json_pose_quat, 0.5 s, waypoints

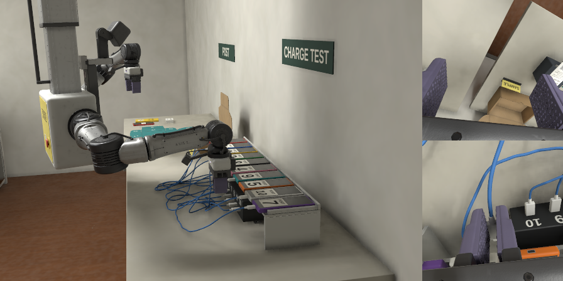R 338 -691 130, 1 0 -100, 27 96 0, 12. L 330 207 347, 0 0 -100, 0 100 0, 94. Base. Camera -262 -1971 613, 40 89 -23, 91 -42 -3
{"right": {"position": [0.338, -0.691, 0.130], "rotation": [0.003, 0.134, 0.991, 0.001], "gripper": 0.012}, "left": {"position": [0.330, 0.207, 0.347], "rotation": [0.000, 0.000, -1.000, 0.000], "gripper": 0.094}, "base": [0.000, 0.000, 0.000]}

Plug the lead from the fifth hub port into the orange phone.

{"right": {"position": [0.351, -0.690, 0.129], "rotation": [0.002, 0.134, 0.991, -0.001], "gripper": 0.000}, "base": [0.000, 0.000, 0.001]}
